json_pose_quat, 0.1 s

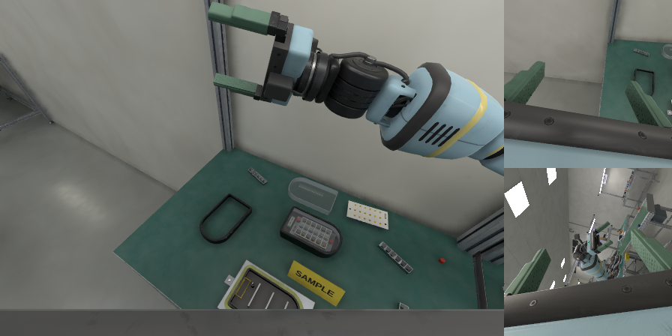R 458 47 538, 14 97 19, 44 12 -89, 110. L 403 447 496, 78 -29 -55, -48 -84 -24, 110. Base. Head 0 46. Camera 114 0 649, 70 0 -72, 0 -100 0
{"right": {"position": [0.458, 0.047, 0.538], "rotation": [0.741, -0.628, -0.095, -0.220], "gripper": 0.110}, "left": {"position": [0.403, 0.447, 0.496], "rotation": [0.016, 0.833, -0.281, 0.476], "gripper": 0.110}, "base": [0.000, 0.000, 0.000], "head": [0.001, 0.802]}

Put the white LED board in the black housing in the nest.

{"right": {"position": [0.412, 0.051, 0.496], "rotation": [0.670, -0.604, -0.309, -0.301]}}
